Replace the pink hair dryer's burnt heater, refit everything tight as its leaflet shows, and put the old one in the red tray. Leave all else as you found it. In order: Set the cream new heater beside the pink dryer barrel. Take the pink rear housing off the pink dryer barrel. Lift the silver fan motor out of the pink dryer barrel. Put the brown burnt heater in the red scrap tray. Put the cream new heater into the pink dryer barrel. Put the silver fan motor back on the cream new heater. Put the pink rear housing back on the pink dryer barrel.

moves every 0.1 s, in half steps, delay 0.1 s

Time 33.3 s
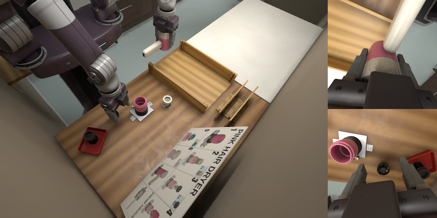C560 R465642331507600496462499408072e419532351 L505625411500600500416500554058e463516431

R602500557498478492500
R602500557501480493500
R602500557501482493500
R599502556500482491500
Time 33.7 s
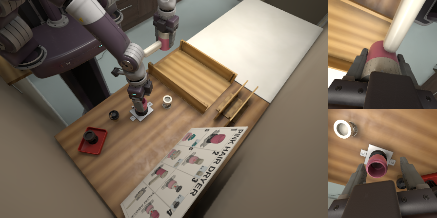C560 R486642343511599497476500403072e429538357 L505625411500600500416500554058e463516431

R599506556498484492500
R589518549498488492500
R569538540501492493500
R546550526501494493500
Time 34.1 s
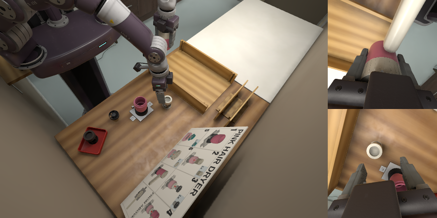C560 R506645354515599497486499401072e439548363 L505625411500600500416500554058e463516431

R524550513500498491500
R507536505
R499518503
R498504501501500497500
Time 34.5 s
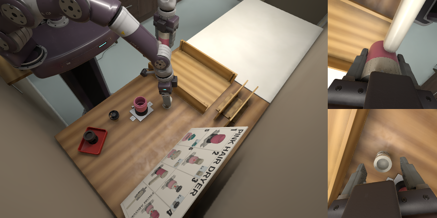C560 R511654357519598498488500401072e444557365 L505625411500600500416500554058e463516431

hold
hold
R494514501
R490530503
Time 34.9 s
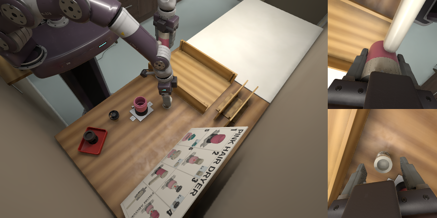C560 R511655357520598498488500401072e445557365 L505625411500600500416500554058e463516431

R490534503
R494528501
R497514499
R497504499
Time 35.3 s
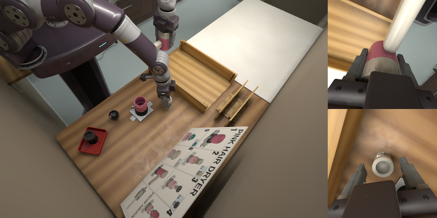C560 R510662357519598498488500401072e446561365 L505625411500600500416500554058e463516431

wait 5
R496498500
hold
hold
hold
R497498499500500500464
hold
